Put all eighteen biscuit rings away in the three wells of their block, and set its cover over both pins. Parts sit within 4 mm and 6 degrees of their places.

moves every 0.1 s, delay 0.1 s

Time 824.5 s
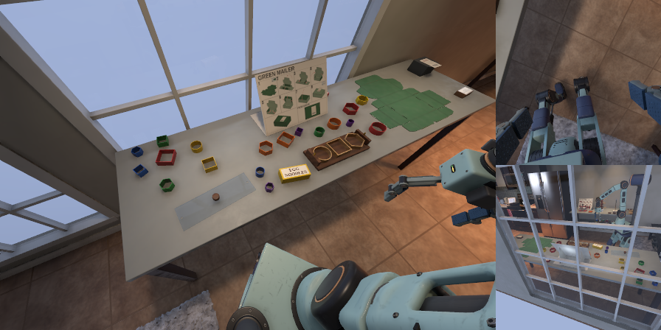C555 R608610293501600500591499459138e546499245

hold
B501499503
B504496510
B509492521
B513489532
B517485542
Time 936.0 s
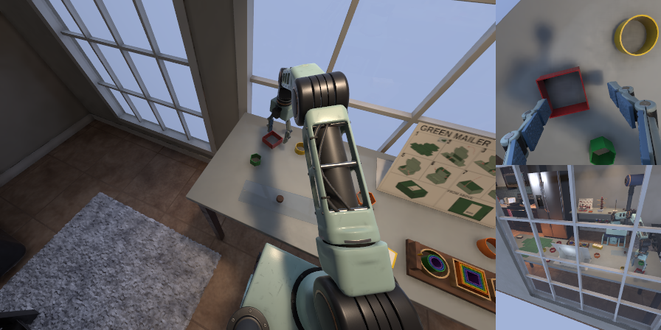C555 R534661410501600499566499425091e533560329

hold
R499501502
R500500500
hold
R500502501
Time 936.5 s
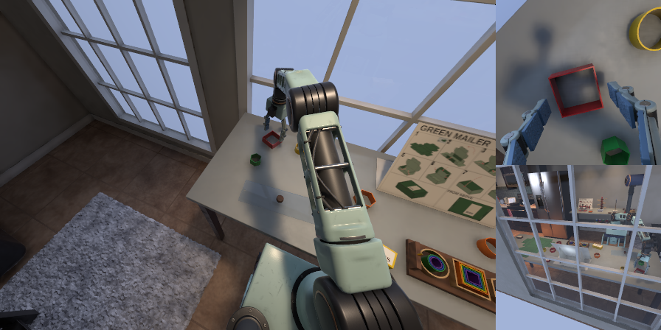C555 R532662412500600500566500425091e533562329

R499507502
R499511502
R500512501
R500510501
R500508500
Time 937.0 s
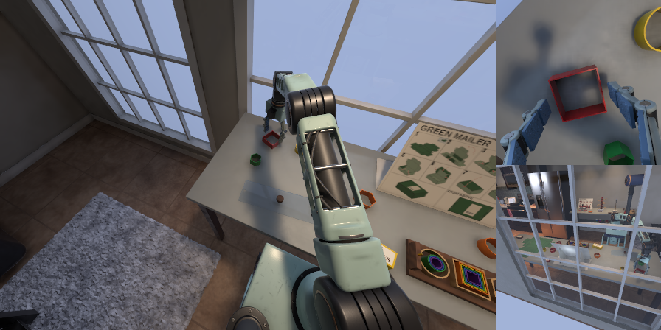C555 R532666413500600500566500425091e533566331

R500505500
hold
hold
hold
R500499500500500500473
hold
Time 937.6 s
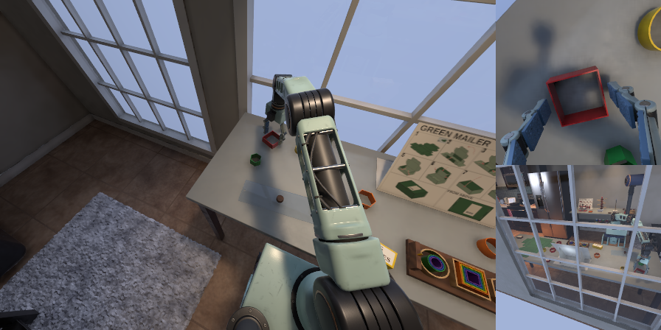C555 R532668413500600500566500425091e533567331

R500500500
hold
hold
hold
R500495500
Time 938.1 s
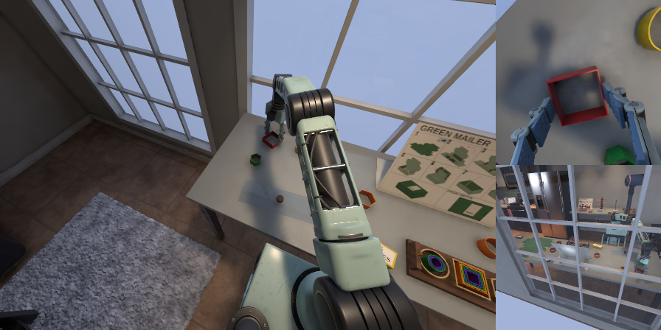C555 R532668413500600500566500425074e533567331

R500485500500499500500
R505473495500498500500
R512465487500497500500
R522466477500497500500
R530474468499497500500
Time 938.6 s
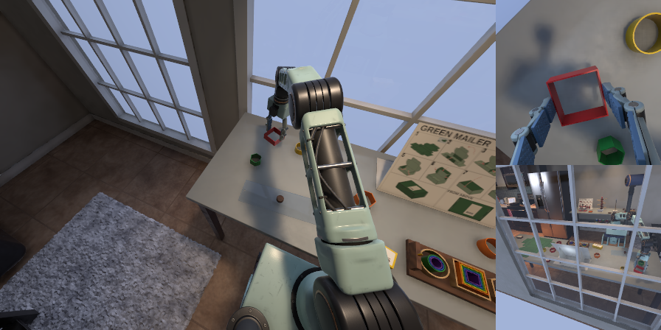C555 R535656409500600501569501427074e535552326

R535483462499498500500
R537489460499498500500
R538494459499497500500
R538497459499497500500
R537499460499497499500
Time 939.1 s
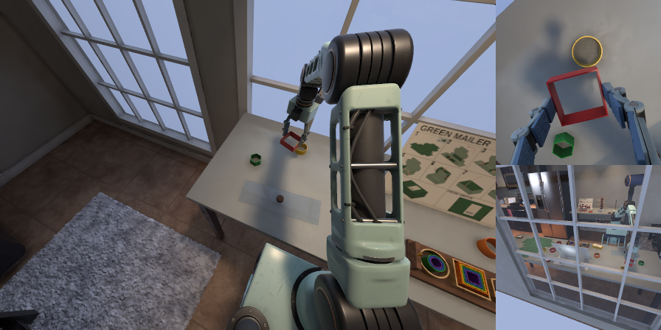C555 R555649388499600501572501431074e544531313

R537500460499497499500
R538500459499497500500
R538500459499498500500
R537500460499498500500
R537500460499497500500
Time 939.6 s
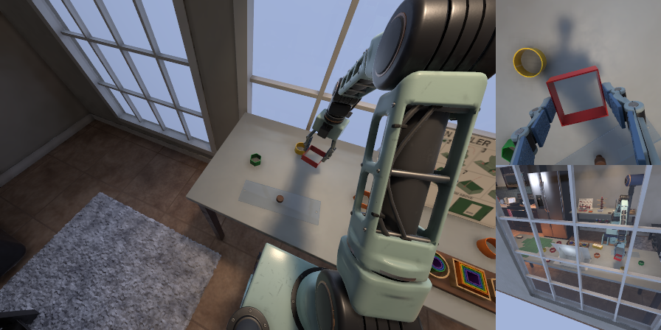C555 R575649367500600500576501434074e554522302

R538500460500497500500
R537500460500497500500
R538499460499497499500
R538499461499497499500
R538500460
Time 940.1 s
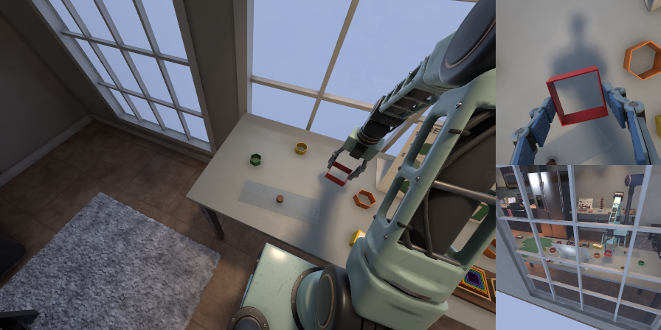C555 R597649345500600500579500439074e564516292

R537500460500498500500
R537500461500497500500
R537500460500497500500e515498486
R538500460500497500500
R537500461499497499500
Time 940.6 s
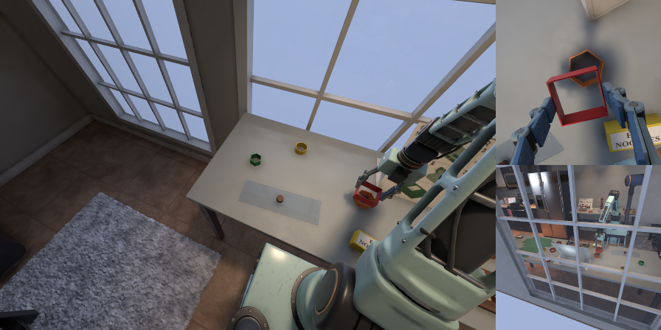C555 R617649323499600501582501443074e574514283

R538500460499497499500
R537500460500498500500
R538500460500498500500
R539500460500497499500
R538500460500497499500
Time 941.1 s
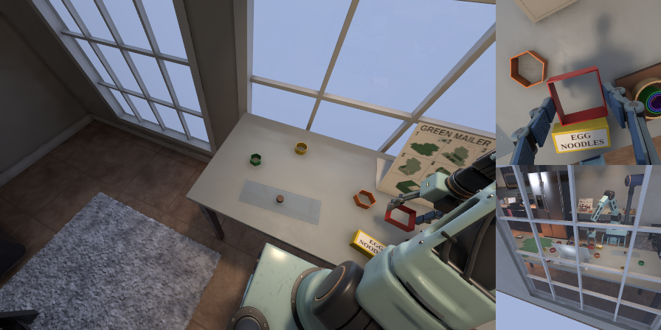C555 R638649301499600500585501447074e585515274

R538500460500497500500
R538500460499498500500
R537501461499498499500
R537501461500497499500
R538502459500497499500
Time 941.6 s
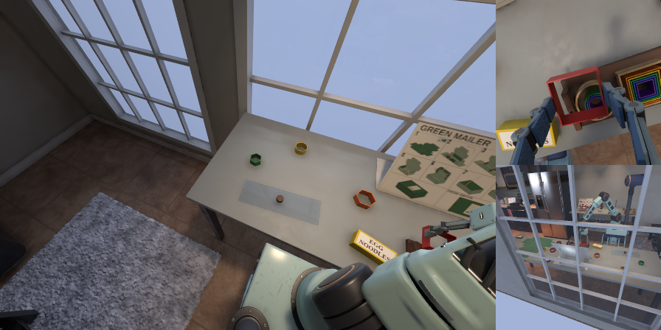C555 R659649279500600500588500452074e597520265

R536505462500497499500
R532508466500497499500
R524511474
R517513483500498499500
R509510491
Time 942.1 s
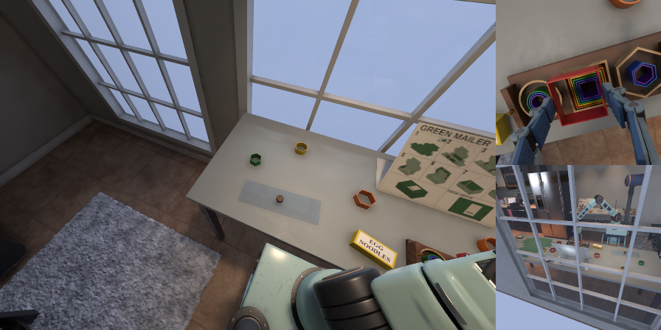C555 R675653261499600500590501456074e608529258

R504504497
R501500500
hold
hold
R499502500
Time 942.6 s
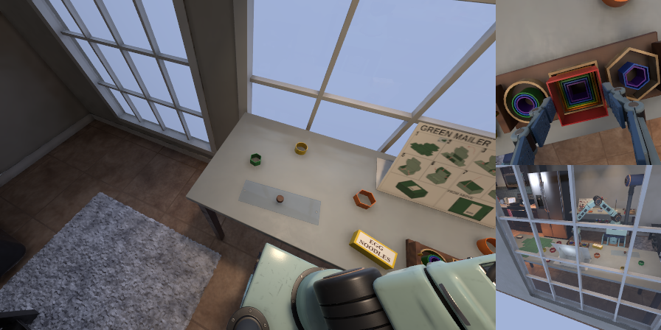C555 R677655260500600500591500457074e609529258

R499504500
R500508500
R500511500
R500515500
R500516500
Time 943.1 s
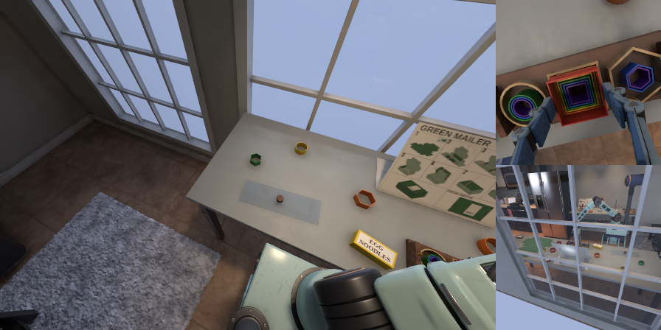C555 R677660260500600500591500457074e611532258

R500513500
R500509500
R500505500
hold
hold
